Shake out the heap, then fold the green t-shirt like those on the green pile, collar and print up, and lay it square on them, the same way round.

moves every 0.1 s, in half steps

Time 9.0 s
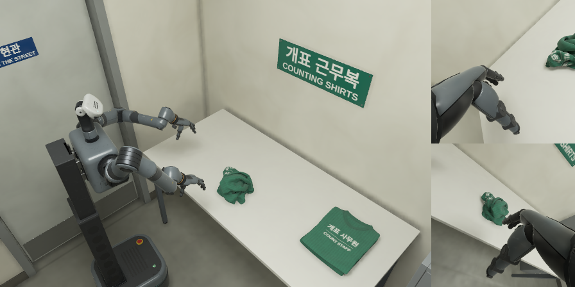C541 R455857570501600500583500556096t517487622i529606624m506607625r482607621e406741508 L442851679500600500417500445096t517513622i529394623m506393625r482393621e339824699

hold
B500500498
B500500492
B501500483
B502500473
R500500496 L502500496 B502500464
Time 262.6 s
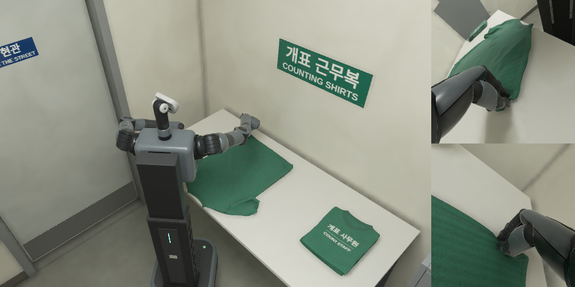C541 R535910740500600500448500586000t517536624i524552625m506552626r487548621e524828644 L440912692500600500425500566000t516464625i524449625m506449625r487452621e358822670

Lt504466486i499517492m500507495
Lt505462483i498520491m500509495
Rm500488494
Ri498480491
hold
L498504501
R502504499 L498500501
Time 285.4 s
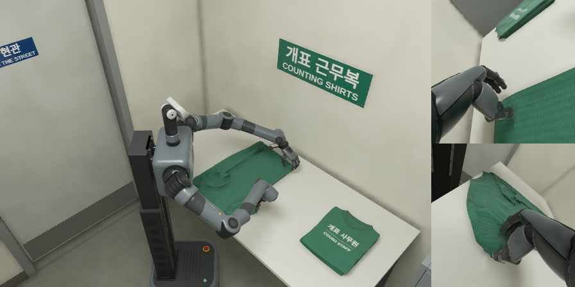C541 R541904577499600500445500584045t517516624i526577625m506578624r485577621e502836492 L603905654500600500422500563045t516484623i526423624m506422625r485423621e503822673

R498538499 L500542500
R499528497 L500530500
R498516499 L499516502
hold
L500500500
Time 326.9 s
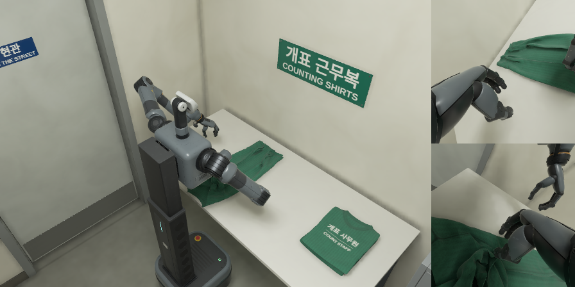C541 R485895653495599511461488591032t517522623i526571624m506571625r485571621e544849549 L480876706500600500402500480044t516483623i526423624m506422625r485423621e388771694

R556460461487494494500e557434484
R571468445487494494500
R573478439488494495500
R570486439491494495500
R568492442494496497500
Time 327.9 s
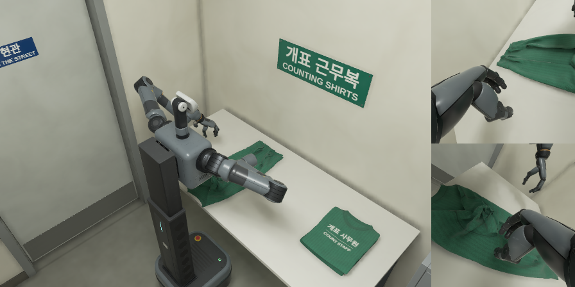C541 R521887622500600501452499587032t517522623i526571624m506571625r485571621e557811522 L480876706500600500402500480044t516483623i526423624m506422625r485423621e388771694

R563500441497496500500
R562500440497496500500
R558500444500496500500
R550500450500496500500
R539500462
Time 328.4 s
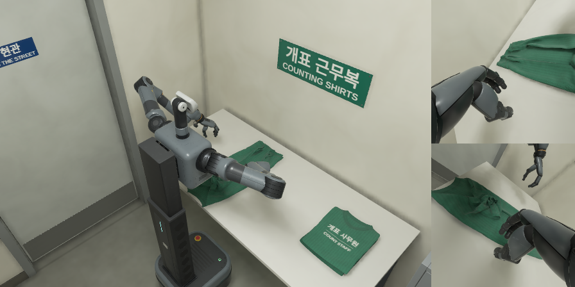C541 R536886608500600501449499586032t517522623i526571624m506571625r485571621e553793513 L480876706500600500402500480044t516483623i526423624m506422625r485423621e388771694

R525500474497498500500
R512500487
hold
hold
hold
B496500500
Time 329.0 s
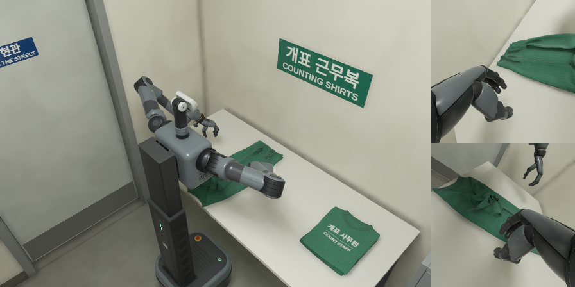C541 R538886605500600500448500586032t517522623i526571624m506571625r485571621e552791511 L480876706500600500402500480044t516483623i526423624m506422625r485423621e388771694

B484500500
B468500500
B455500500
B450500500
R494496495 B453500500
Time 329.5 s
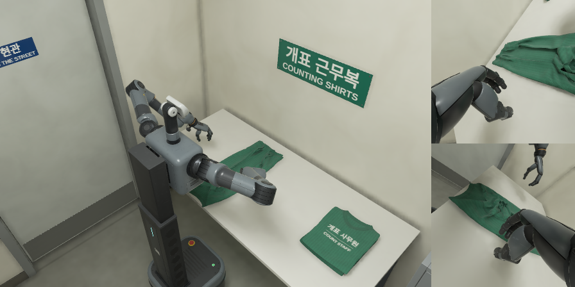C541 R525886594500600500448500586032t517522623i526571624m506571625r485571621e539791500 L467876694500600500402500480044t516483623i526423624m506422625r485423621e375771683

B463500500
B480500500
hold
hold
hold
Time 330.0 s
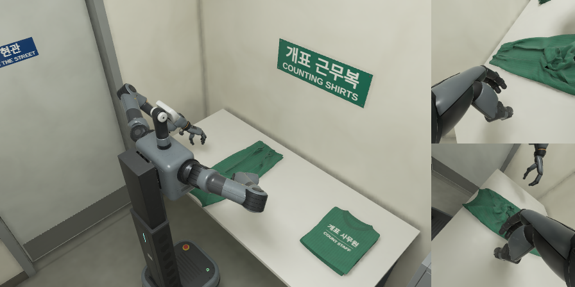C541 R518887587500600500448500586032t517522623i526571624m506571625r485571621e532791493 L459877688500600500402500480044t516483623i526423624m506422625r485423621e368771676

hold
hold
hold
hold
hold
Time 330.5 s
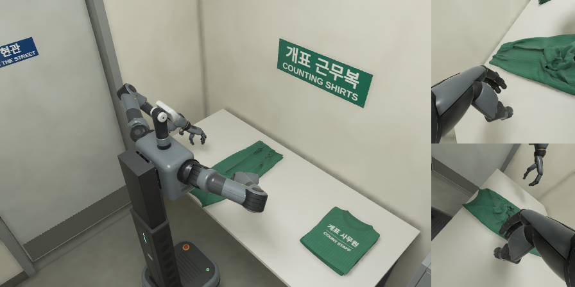C541 R518886587500600500448500586032t517522623i526571624m506571625r485571621e532791493 L459876688500600500402500480044t516483623i526423624m506422625r485423621e368771676

hold
R497500500
R490498505500496500500
R481500512500490500500t500499500i500501500m500501500r500501500
R472500523499484499500
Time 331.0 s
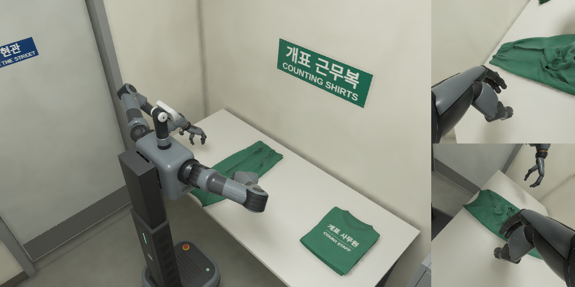C541 R516886588500600500445500584033t517522623i526571624m506571625r485571621e533792494 L459876688500600500402500480044t516483623i526423624m506422625r485423621e368771676

R463502529499478499500t500498500i500502500m500502500r500502500
R454504534499474499500
R448506534500470497500t500498500i500502500m500502500r500502500
R447508533498470496500t500498500m500502500r500502500
R448510534497470497500t500497500i500502500m500502500r500503500
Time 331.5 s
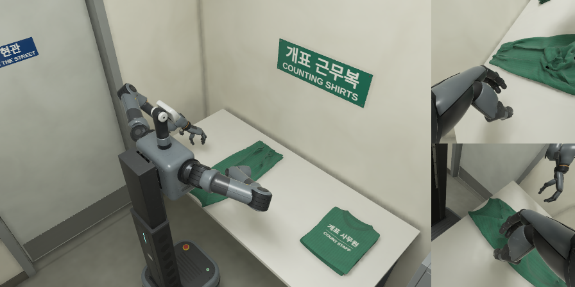C541 R504888597503600499427503568038t517520623i526574624m506574625r485574621e538802504 L459876688500600500402500480044t516483623i526423624m506422625r485423621e368771676

R449512533499468499500i500502500m500502500r500502500
R449512530499468499500t500498500i500503500m500502500r500502500
R450516525499470499500i500502500
R450518525499470499500t500498500i500502500m500502500r500502500
R452522524500474497500
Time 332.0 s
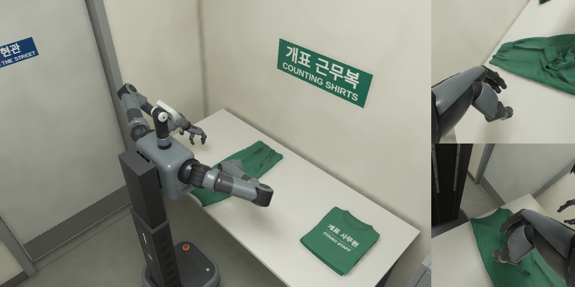C541 R491892605505600497410506544043t517517623i526577625m506577625r485577621e542814520 L459876688500600500402500480044t516483623i526423624m506422625r485423621e368771676

R456526522500480497500
R460536518e497530545
R467544513500496500500e492534533
R476540508
R482530505
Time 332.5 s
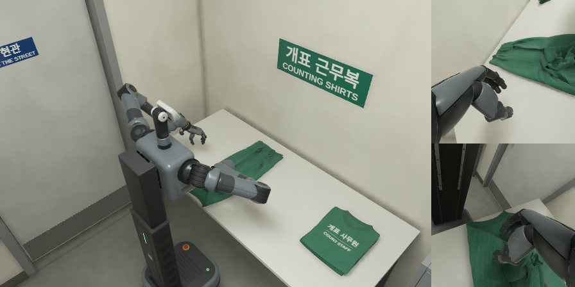C541 R481902609507600497407507535045t517516623i526578624m506578625r485578621e541823531 L459876688500600500402500480044t516483623i526423624m506422625r485423621e368771676

R490514502
R497504500
hold
hold
R500502500
R500506500
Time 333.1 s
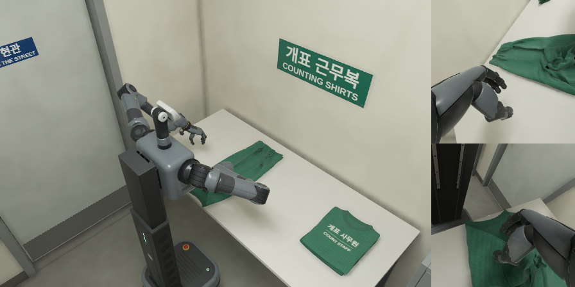C541 R480904610507600498407507535045t517516623i526578624m506578625r485578621e540825532 L459876688500600500402500480044t516483623i526423624m506422625r485423621e368771676

R500510500
R500512500
R499512499
R499510499
R500510500
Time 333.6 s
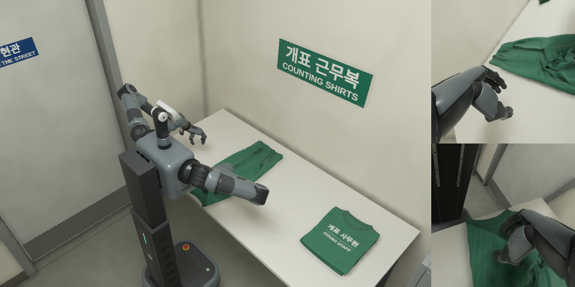C541 R480907610507600498407507535045t517516623i526578624m506578625r485578621e540827532 L459876688500600500402500480044t516483623i526423624m506422625r485423621e368771676

R499510501
R499510501
R497510500
R499510499
R500510500
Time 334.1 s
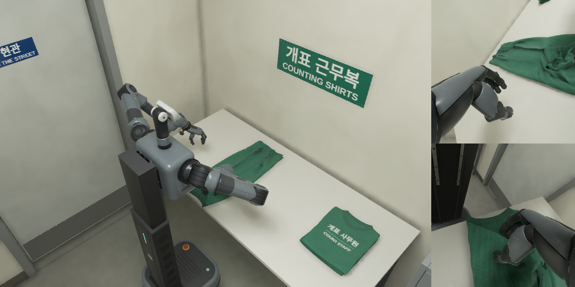C541 R480910610507600498407507535045t517516623i526578624m506578625r485578621e539828532 L459876688500600500402500480044t516483623i526423624m506422625r485423621e368771676

R500512500
R500512500
R500508500
R500500500
hold
hold
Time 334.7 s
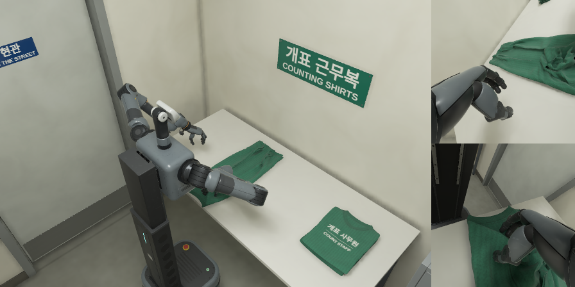C541 R479912610506600498407507535045t517516623i526578624m506577624r485578621e538829533 L459876688500600500402500480044t516483623i526423624m506422625r485423621e368771676

hold
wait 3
R500498500500502503500
R503496500502502507500t500503500i500498500m500498500r500497500
R504498498t500505500m500499500r501494500
R504500498t501512498i500494499m500497499
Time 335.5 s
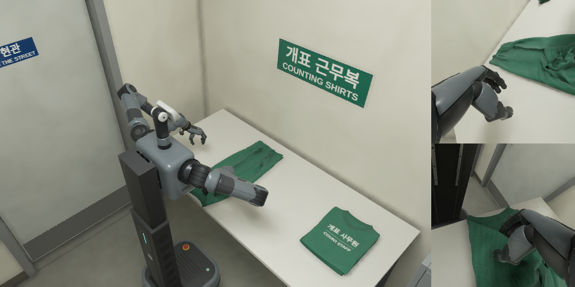C541 R480911610504600499407504536040t517519623i526576624m506576625r485574621e539829532 L459876688500600500402500480044t516483623i526423624m506422625r485423621e368771676

R503500497t502521496i499489499m500494499r500496500
R504500498t502527492i499485497m500491498r500497500
R504500498t502522493i499486497m500491498r500496500
R504500498t501515495i499489497m500491498r501494500
R504500498t500506499m500493499r501494500
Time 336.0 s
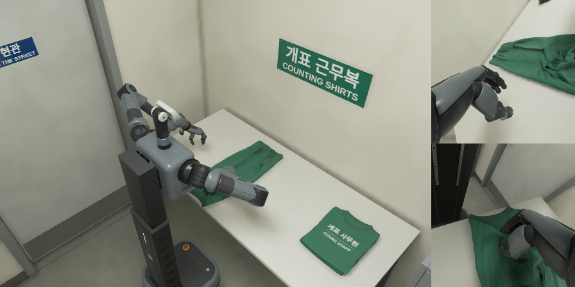C541 R481911609503600498407504536001t519545617i525561622m506565622r486568621e539828531 L459876688500600500402500480044t516483623i526423624m506422625r485423621e368771676

R507500498t501506499i499492499m500495500r501494500
R507498498t501506498i499491498m500496500r500495500
R504498498t501509497i499489497m500495500r500495500
R504498498m500495499
R505498497t501511496i499488496m500495499r500497500
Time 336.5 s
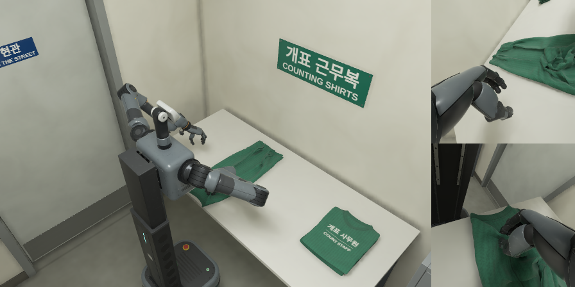C541 R482911609504600499407504536000t519546618i525561623m506561623r486560621e539827530 L459876688500600500402500480044t516483623i526423624m506422625r485423621e368771676

R505498497t501513494i499486495m500494498r500497500
R504500498m500493498
R504500498t501514494i499485495
R504498498r500499500
Rm500493497r500499500
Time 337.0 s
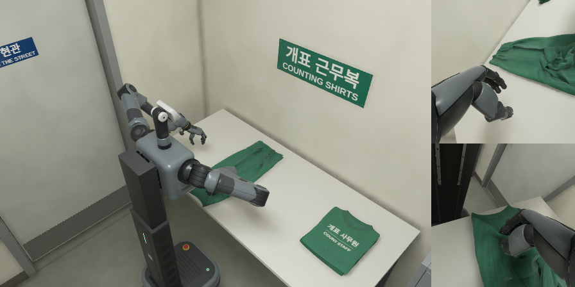C541 R484910608503600499407504536000t519546619i525561624m506560624r487557621e539826530 L459876688500600500402500480044t516483623i526423624m506422625r485423621e368771676

Rt502516493i499484494m500492497r500498500
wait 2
Ri499483494m500491497r500499500
hold
Rt502517492r500499500
Ri499483493m500491496r500499500
Ri499482493r500499500
Rr500499500
hold
R501498499t502518491
R501494496m500491496
R503490494
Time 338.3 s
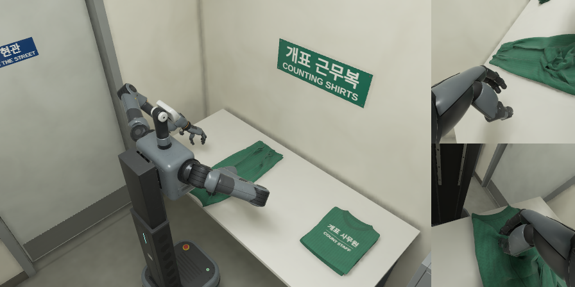C541 R484910608503600499407504536000t519546620i525560625m506559625r487554621e540826529 L459876688500600500402500480044t516483623i526423624m506422625r485423621e368771676

R502486491
R504482487500498500500m500491496
R505480483
R509482481
R509486478r500499500
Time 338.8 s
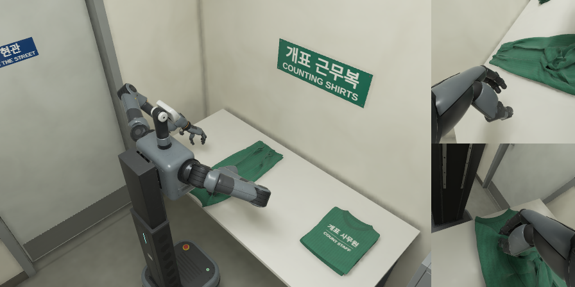C541 R485905604504600499407504535000t519546620i525560625m506558624r487554621e541822525 L459876688500600500402500480044t516483623i526423624m506422625r485423621e368771676

R510490477
R511494475
R513496477
R514498475
R516498474
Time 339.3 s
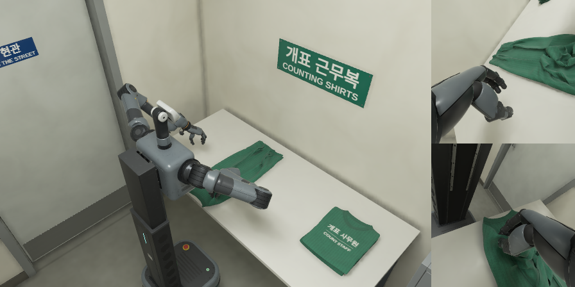C541 R488904598504600499407504535000t519546620i525560625m506558624r487553621e541818519 L459876688500600500402500480044t516483623i526423624m506422625r485423621e368771676

R513498474
R512498478
R510500482
R508500488
R504500493
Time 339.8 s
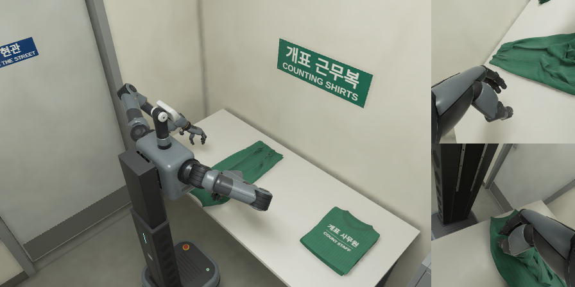C541 R491903593504600499407504535000t519546620i525560625m506558624r487553621e540814514 L459876688500600500402500480044t516483623i526423624m506422625r485423621e368771676

hold
hold
hold
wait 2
L499498504500496500500
L496494513499490499500
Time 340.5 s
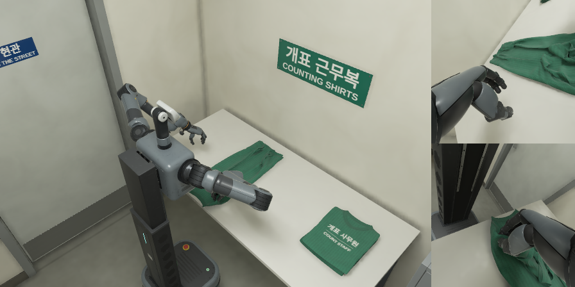C541 R491903592503600499407504535000t519546620i525560625m506558624r487553621e540814514 L459876689500600499402500478044t516483623i526423624m506422625r485423621e368771676

L494488522497484497500
L493484529497478497500
L491482535496472496500
L487480539494466495500
R500500500 L484482539491460495500
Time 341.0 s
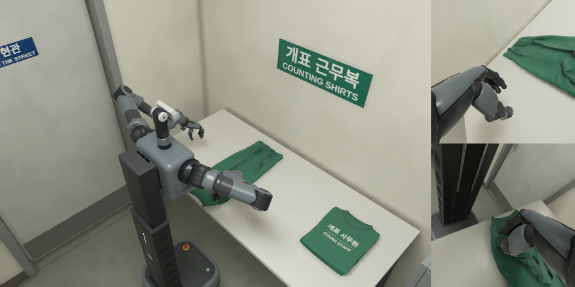C541 R491903592503600499407504535000t519546620i525560625m506558624r487553621e540814514 L457872697504600495411502454044t516483623i526423624m506422625r485423621e362772674

L481484534486456495500
L480486528478454494500
L483492517474454493500e463534488
L486500504470456495500e465542491
L491506495471468496500e471552493
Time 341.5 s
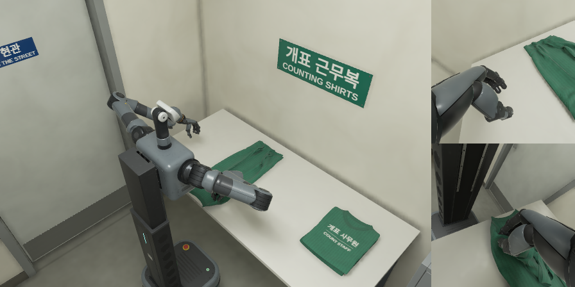C541 R491903592503600499407504535000t519546620i525560625m506558624r487553621e540814514 L453870701515596476436491423044t516483623i526423624m506422625r485423621e352781671

L494512497483490501500e480556498
L497522503497512506500e489558503
L506526503506528508500e496564507
L517532493507536507500e503570511
Re500500500 L530534479506542505500e516568515
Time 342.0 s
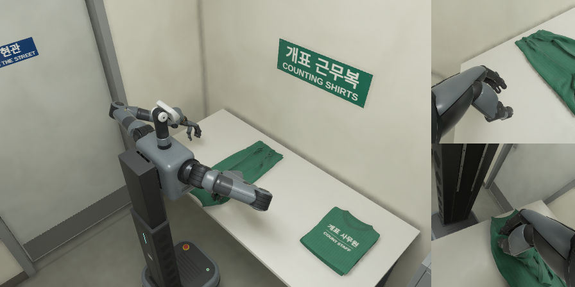C541 R491903592504600499407504535000t519546620i525560625m506558624r487553621e540814514 L454877700506596473424487436044t516483623i526423624m506422625r485423621e349797672

L543534464504548504500e528568520
L554530452503554503500e542566525
L563528441504560501500e551560527
L570522431506566500500e563552529
L571516424506570500500e571548529
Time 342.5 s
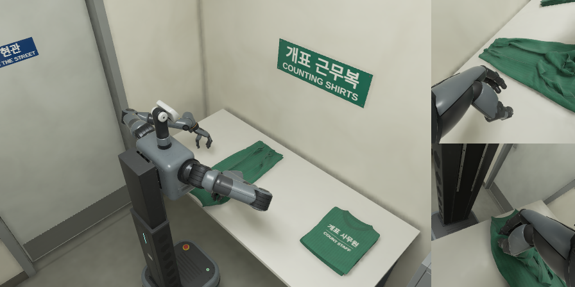C541 R491903592504600499407504535000t519546620i525560625m506558624r487553621e540814514 L468884687491597477403486479044t516483623i526423624m506422625r485423621e362814678

L571510418507574498500e578536530
L568506416508576497500e582526528
R500500500501500501500 L562502416511576497500e585518525
L555500418512574495500e588508522
L548496422512572495500e585500519
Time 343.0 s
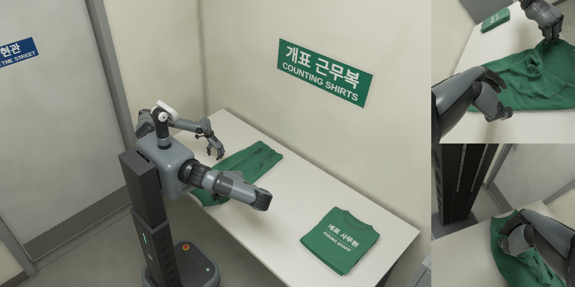C541 R491903592503600499407503535000t519546620i525560625m506558624r487553621e540814513 L486885663483599498415487551044t516483623i526423624m506422625r485423621e384821685

L539494430511570497500e583494515
L530494436511568497500e579488511
L527494443511562497500e574482507
L520496454511556497500e567482503
L513496461510550498500e558482501
